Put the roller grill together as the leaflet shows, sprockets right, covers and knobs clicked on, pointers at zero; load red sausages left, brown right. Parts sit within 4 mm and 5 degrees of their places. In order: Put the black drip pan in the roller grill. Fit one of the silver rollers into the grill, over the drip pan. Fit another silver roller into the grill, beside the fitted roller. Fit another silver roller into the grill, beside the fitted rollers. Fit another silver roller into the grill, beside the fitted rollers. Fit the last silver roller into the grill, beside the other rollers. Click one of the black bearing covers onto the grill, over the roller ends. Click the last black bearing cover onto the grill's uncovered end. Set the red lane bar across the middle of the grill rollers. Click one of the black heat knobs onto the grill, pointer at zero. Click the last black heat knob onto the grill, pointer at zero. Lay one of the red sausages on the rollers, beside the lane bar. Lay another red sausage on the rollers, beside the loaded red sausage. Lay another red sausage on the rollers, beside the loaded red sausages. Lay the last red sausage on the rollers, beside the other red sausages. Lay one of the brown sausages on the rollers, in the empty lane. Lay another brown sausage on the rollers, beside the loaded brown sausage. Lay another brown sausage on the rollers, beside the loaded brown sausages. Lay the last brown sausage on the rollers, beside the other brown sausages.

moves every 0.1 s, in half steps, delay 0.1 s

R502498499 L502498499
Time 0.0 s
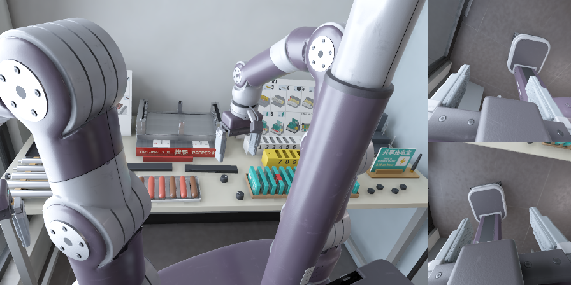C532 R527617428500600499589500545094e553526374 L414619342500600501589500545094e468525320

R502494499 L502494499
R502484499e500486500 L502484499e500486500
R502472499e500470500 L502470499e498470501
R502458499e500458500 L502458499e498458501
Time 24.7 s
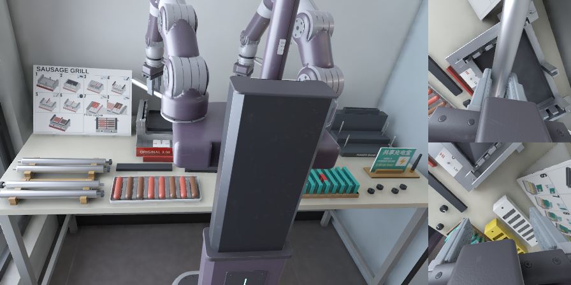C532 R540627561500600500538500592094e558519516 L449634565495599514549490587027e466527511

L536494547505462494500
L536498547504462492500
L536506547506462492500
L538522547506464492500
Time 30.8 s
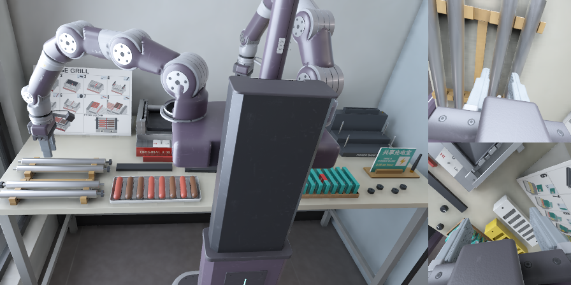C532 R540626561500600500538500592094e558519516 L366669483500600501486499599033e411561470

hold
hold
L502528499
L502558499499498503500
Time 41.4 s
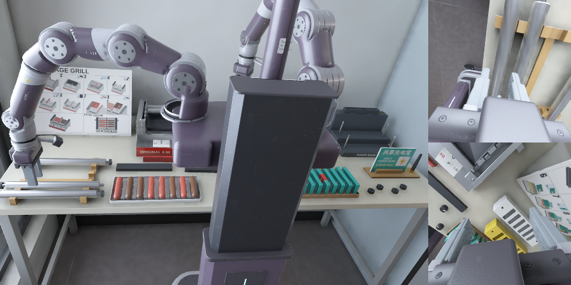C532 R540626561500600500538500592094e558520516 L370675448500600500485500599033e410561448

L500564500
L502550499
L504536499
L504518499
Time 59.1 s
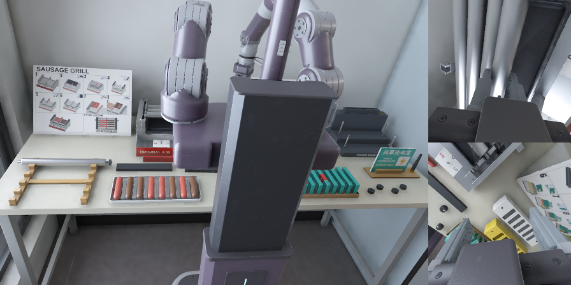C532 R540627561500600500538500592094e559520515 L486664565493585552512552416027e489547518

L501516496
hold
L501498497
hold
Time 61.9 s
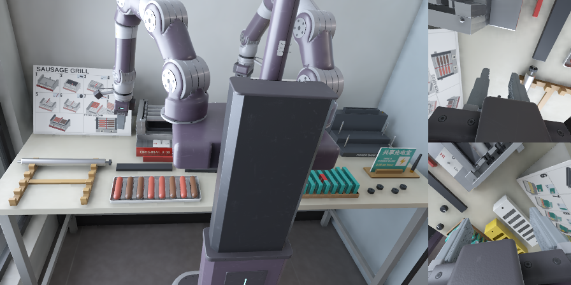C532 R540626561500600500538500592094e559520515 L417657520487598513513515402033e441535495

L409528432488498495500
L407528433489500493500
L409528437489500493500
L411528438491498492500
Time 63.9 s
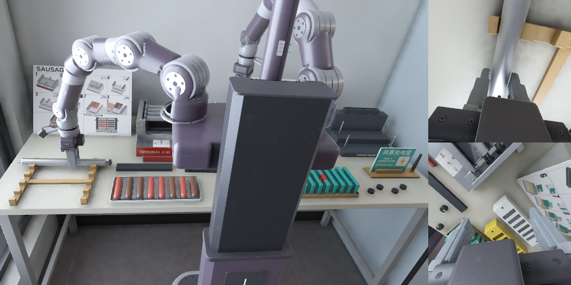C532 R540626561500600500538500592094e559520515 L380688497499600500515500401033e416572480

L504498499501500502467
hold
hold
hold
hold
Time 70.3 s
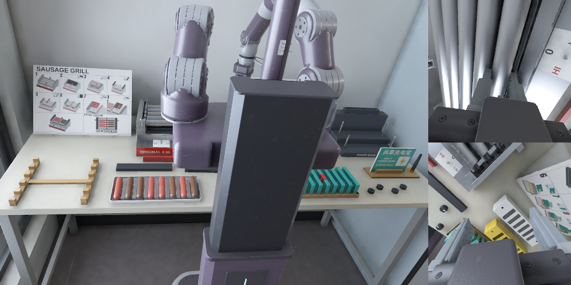C532 R540626561500600500538500592094e559520515 L487666556492585552513553416027e491549518

L499500498500500500510
L499500498500500500506
R504498499 L500494500
R523498505 L503474489
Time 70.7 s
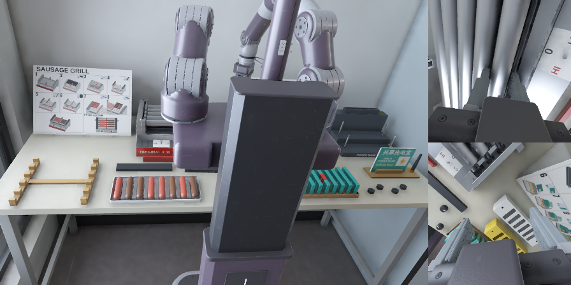C532 R540626561500600500538500592094e559520515 L487666556492585552513553416033e491549518

R546498513 L505446477
R569498518 L506416479498502501500
R582496520 L511406482495502497517
R585496524 L532444456485502492500
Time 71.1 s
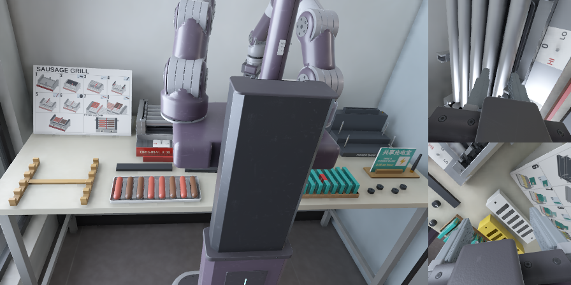C532 R553626565499600500538500592094e566520517 L488651552493586551512551415050e491534511

R577498524 L556496426472504486500
R563500520 L568528409464506484500
R546498513499500498500 L569542405462504487500
R525498505 L563558407463504491500
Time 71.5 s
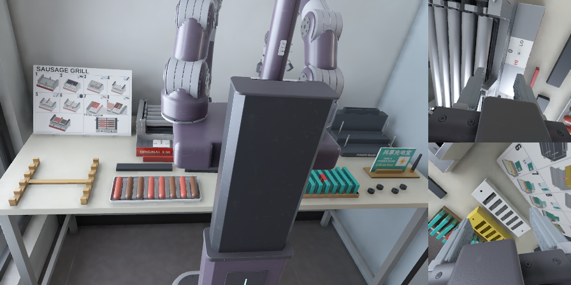C532 R566626569499600500538501592094e573521519 L500654535502595531514530406050e497531509

R508498500 L558568412467502496500
L553574416469502501500
L553570421471502503500
L542558434476502503500
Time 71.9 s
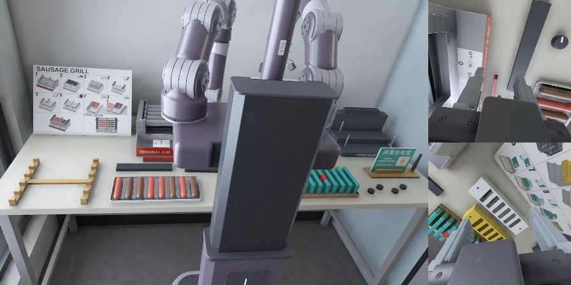C532 R568626569500600500538500592094e573521519 L512669518502600510512509401050e510543511

L530542449482502504500
L516522472490502501500
hold
L499500496
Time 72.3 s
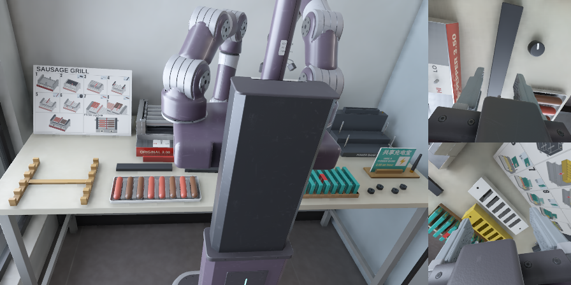C532 R568626569500600500538500592094e573521519 L516675512500600501511501401050e516549511

hold
hold
hold
hold
R497498497
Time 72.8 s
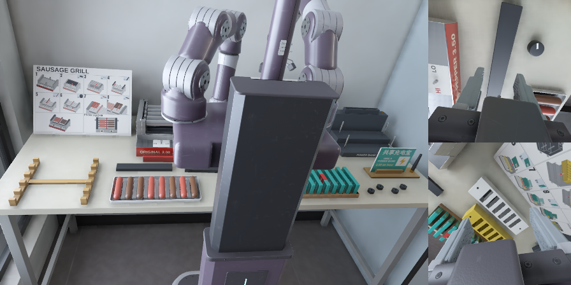C532 R568626569500600500538500592094e573521519 L516675512500600501511501401050e516549511

hold
hold
hold
L497528497
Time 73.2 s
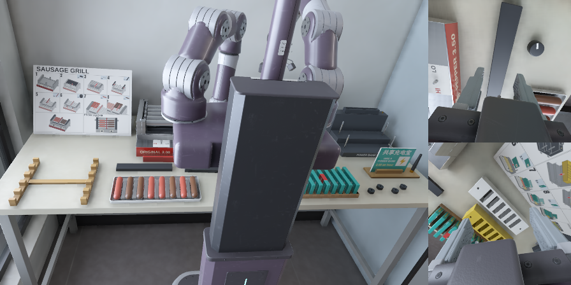C532 R567626569500600500538500592094e573521519 L516675512501600501511501401050e516549511

L495556497
L495566497
L497556499
L499544496
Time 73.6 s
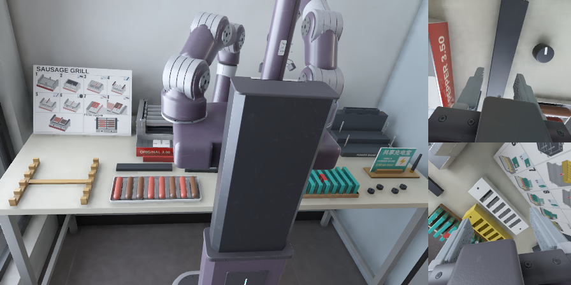C532 R567626569500600500538500592094e573521519 L515688512500600501511500401050e516561514

L499534496
L499518498
hold
hold
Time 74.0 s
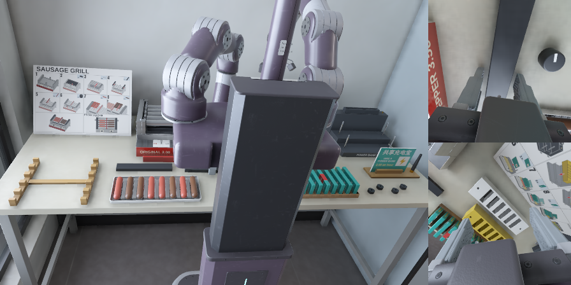C532 R567626569500600500538500592094e573521519 L515692512500600501511501401050e517566515

L499498498500500500460
L499498498500500500460
L499498498502500499461
hold
hold
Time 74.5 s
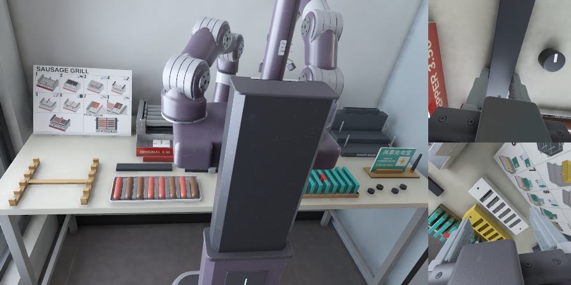C532 R567626569500600500538500592094e573521519 L515692512501600501511501401035e517566514

L499500498
hold
hold
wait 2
L500472500500498500500
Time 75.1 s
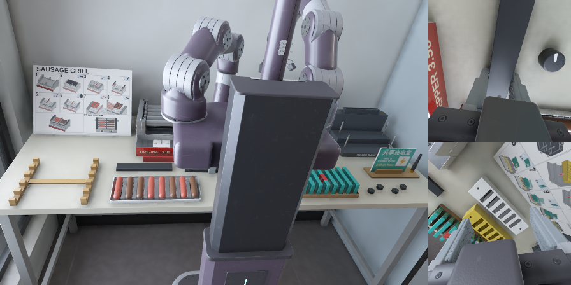C532 R567626569500600500538500592094e573521519 L515692512500600501511501401035e517566514

L499446504500496500500
L500426521500486500500
L501420537500474500500
L501412550498464501500
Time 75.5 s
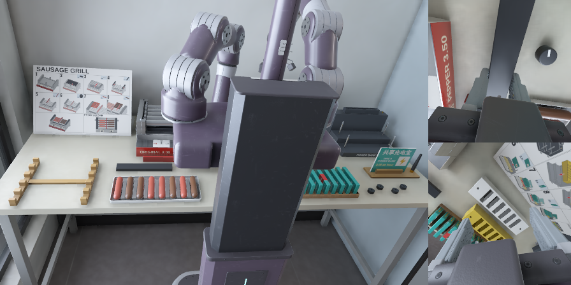C532 R567626569500600500538501592094e573521519 L516681515501600502518502402035e515552513

L502410554498462501500
L502410554500460500500
L500412554500460500500
L500422554500460500500
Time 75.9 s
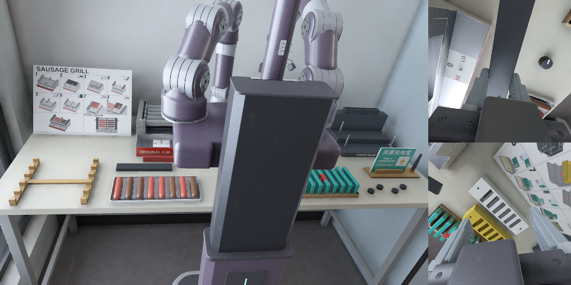C532 R567626569500600499538501592094e573521519 L516663526501600502544501410035e510536510

L501434556498460501500
L501458556498460501500
L502474558500460500500
L501488556502460499500
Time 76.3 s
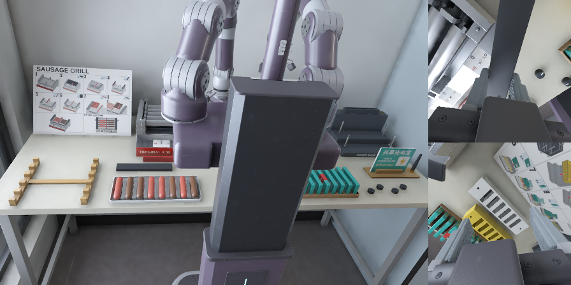C532 R567626569500600500538500592094e573521519 L517651538500600500568500427035e507531510

L500490554502462499500
L502492554500460500500
L502492552500462500500
L502492554502462499500
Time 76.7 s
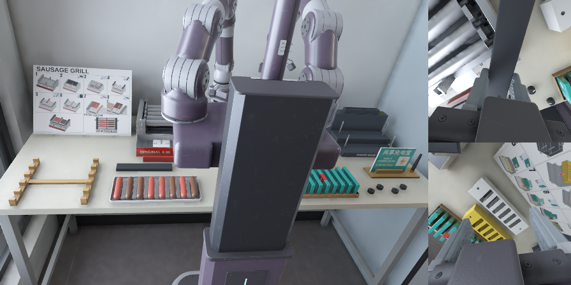C532 R567626569500600500538500592094e573521519 L518649550500600500586500450035e506534514

L501492556502460499500
L500494554502460499500
L502492554502462499500
L502492554502462499500
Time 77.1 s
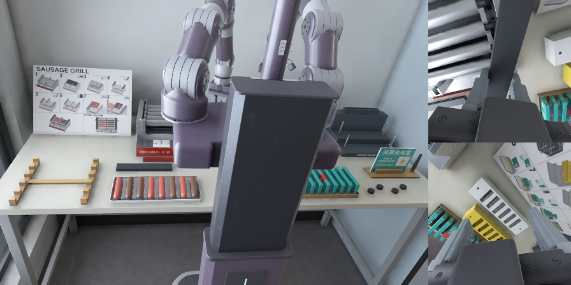C532 R567626569500600500538500592094e573521519 L518648561501600500597499476035e506539518

L502492554500460500500
L500492552500462500500
L501494550502466499500
L501508535502474499500
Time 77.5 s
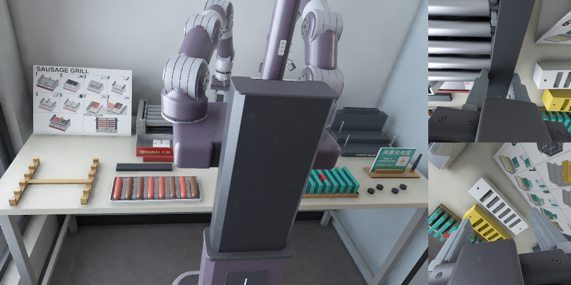C532 R567626569500600500538500592094e573521519 L519647573501600500600499504035e505546522

L500520521503484501500
L500516506
L500504500502498499500
hold
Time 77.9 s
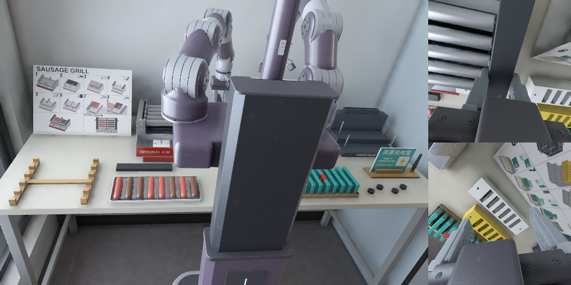C532 R567626569500600500538500592094e573521519 L519650578500600501599500514035e505551523

L499498496
hold
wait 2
L499498496
hold
